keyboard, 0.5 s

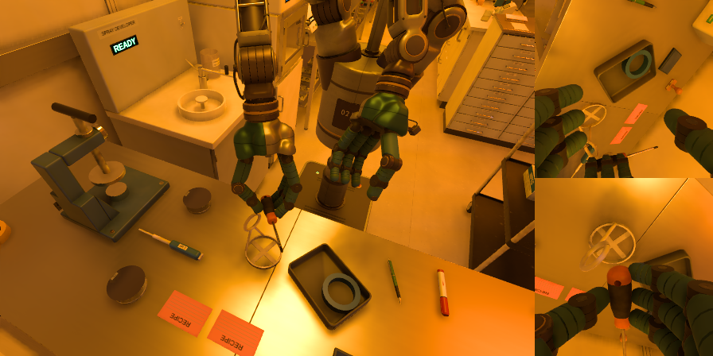R 17 573 475, 10 94 -34, 99 -5 16, 27, tips 0 -33 231, 37 17 234, 0 22 234, -37 19 234. L 259 524 511, -26 80 -54, 21 -50 -84, 110, tips 0 71 232, 37 -67 235, 0 -67 234, -37 -67 235. Camera 782, 1 71 70, 100 -2 0

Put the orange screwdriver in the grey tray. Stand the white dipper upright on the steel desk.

R> d88 f41 s72 i6 q1 l5 x15 L> d56 r10 s4 q1 l1 x1
